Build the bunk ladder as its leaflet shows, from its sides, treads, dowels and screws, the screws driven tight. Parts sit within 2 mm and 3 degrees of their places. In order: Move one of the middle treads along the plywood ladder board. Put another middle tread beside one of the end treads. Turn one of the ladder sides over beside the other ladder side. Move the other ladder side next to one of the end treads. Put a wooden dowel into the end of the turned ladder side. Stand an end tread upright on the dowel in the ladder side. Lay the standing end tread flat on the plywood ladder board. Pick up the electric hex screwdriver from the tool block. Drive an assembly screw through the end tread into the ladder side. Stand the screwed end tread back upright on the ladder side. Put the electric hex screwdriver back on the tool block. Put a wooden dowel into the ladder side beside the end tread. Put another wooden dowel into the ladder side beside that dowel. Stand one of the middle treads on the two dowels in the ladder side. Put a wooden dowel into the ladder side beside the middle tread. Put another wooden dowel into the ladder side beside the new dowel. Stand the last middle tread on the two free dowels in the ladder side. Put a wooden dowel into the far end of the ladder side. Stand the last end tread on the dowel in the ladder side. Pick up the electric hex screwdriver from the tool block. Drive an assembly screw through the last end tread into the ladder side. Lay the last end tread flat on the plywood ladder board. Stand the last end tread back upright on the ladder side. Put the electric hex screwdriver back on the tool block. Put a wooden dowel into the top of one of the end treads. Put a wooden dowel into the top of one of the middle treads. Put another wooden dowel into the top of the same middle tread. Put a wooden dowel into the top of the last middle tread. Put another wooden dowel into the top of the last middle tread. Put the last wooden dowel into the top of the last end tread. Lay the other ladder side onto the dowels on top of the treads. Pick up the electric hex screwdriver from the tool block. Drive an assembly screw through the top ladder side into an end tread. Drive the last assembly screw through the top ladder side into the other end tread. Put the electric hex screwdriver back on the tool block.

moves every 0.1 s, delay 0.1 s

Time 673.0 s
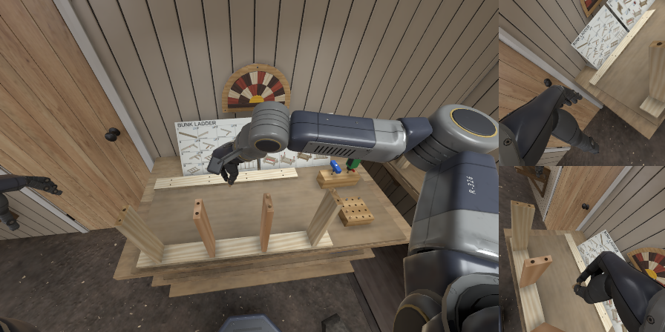C546 R481597329500600499428501569000t515537624i516555626m507544565r490542558l478541552e580548313 L358609315500600500477500403094t515508624i521398626m504399625r488398621l472400605e382599236 E496545

R458501477e455494512
R466507482
R478509488
R490508493
R498506497
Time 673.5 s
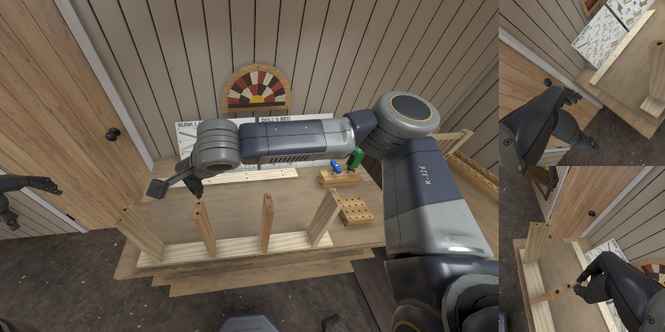C546 R466601321500600500427500569000t515537624i516555626m507544565r490542558l478541552e563547317 L358609315500600500477500403094t515508624i521398626m504399625r488398621l472400605e383599236 E496545

R501502499
Rt502509498r500501500
hold
hold
R501504500502500504500
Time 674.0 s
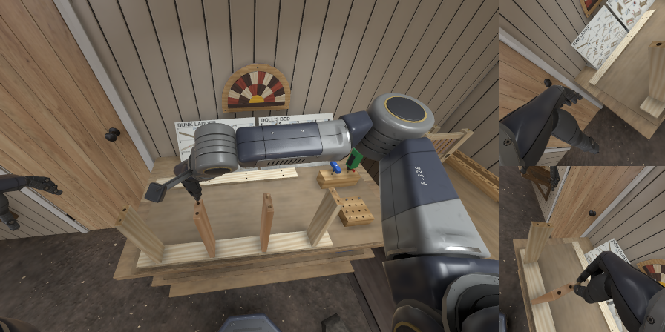C546 R465601321500600500427500569000t516536625i516554626m507544565r490543558l478541552e563548317 L358609315500600500477500403094t515508624i521398626m504399625r488398621l472400605e382599236 E496545

R502508501504500507500
R503508501503500505500
R502505500
R501504499
R501504498
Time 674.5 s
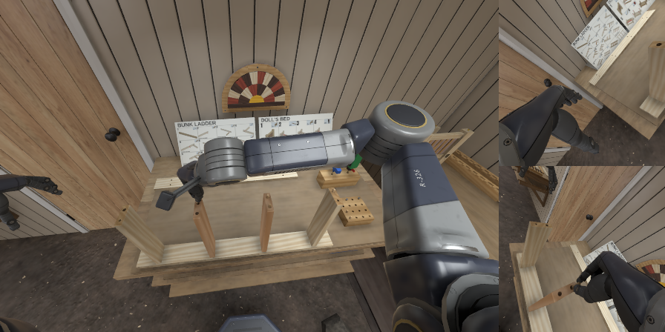C546 R465605322493600504428493569000t516536625i516555626m507544565r490543558l478541552e565552317 L358609315500600500477500403094t515508624i521398626m504399625r488398621l472400605e382599236 E496545

hold
hold
hold
Ri501492497
Rt501504499i501496499
Rt500499500i500501500
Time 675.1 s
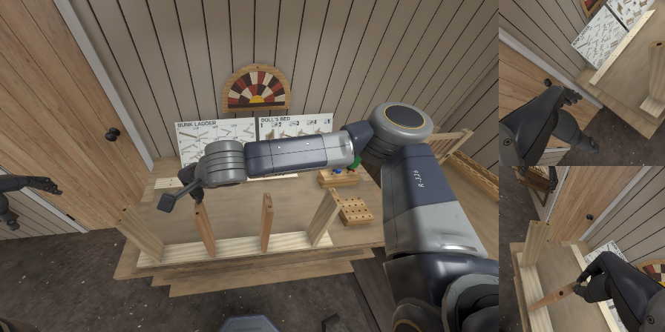C546 R465606322493600504428493568000t516536625i516554626m507544565r490543558l478541552e566552317 L358609315500600500477500403094t515508624i521398626m504399625r488398621l472400605e382599236 E496545

Rt500498500i500501500
Rt500497500i500503500
R501500499t500496500i499504500
Rt500493499i499510499m500500502r500500502l500499502
Rt500496499i499507499m500498504r500498503
